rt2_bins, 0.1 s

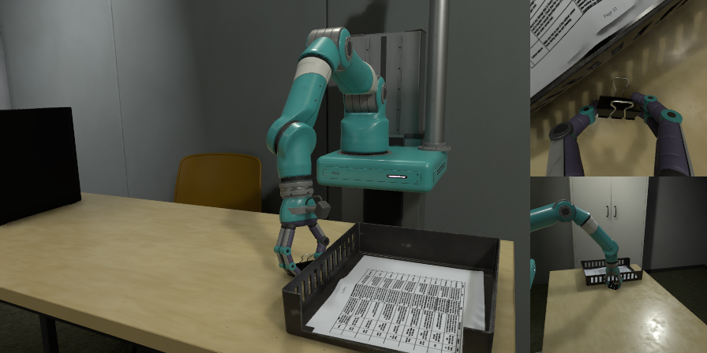R 573 41 17, 14 16 -98, 85 -52 3, 39, tips 0 -29 122, 10 23 124, -10 25 124. Camera 1266 348 323, -86 -47 -18, -48 88 -3

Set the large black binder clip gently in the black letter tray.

0 128 128 128 128 128 128 200 128 125 128 128 128 128 128 127 128
